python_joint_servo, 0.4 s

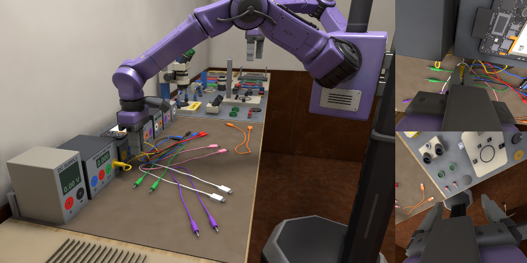R joints 139 39 61 106 94 104 -157, 447 -142 260, 0 0 -100, 0 -100 0, 94. L joints 134 34 -17 71 7 -64 5, 508 566 66, 0 0 -100, 30 -95 0, 10. Torso joints 637. Base. Camera -35 1086 412, 50 -78 -37, -84 -54 0
right.servo_j([2.430, 0.673, 1.063, 1.842, 1.644, 1.815, -2.735])
right.gripper.move(0.094)
left.servo_j([2.336, 0.585, -0.304, 1.242, 0.121, -1.125, 0.082])
left.gripper.move(0.010)
torso.move(0.637)
base.move(0.000, 0.000, 0.000)

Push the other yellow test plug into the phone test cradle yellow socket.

left.servo_j([2.298, 0.595, -0.290, 1.232, 0.117, -1.094, 0.072])
left.gripper.move(0.000)
